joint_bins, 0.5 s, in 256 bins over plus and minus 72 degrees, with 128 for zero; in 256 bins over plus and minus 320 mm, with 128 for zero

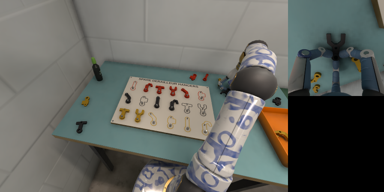R joints 33 42 -4 61 2 77 -47, 534 -328 981, 0 0 -100, 98 19 0, 18, tips 0 -17 131, 15 8 131, -14 8 131. Torso joints 487. Base. Camera 19 150 1510, 67 0 -74, -1 -100 0

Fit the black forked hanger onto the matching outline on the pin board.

119 109 118 145 132 130 174 5 128 127 129 129 128 129 127 128 129 128 128 128 128
